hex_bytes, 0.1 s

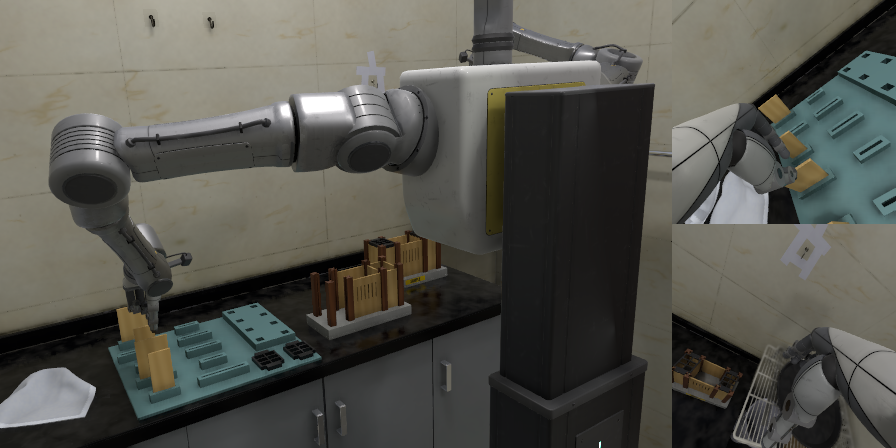R 369 113 1666, 0 100 0, -39 0 92, 104, tips 9 -10 133, 25 112 135, 7 113 135, -11 113 131. L -436 494 1121, 0 100 0, 50 0 -87, 5, tips 16 -35 134, 17 -66 136, 7 -47 80, -11 -44 71. Base. Camera 647, -1 25 97, 100 5 0

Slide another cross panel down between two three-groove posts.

8008008008008008000008008008008008008008008008008008008007F6804801800800800F37800800800800800800800800800800800800800800800
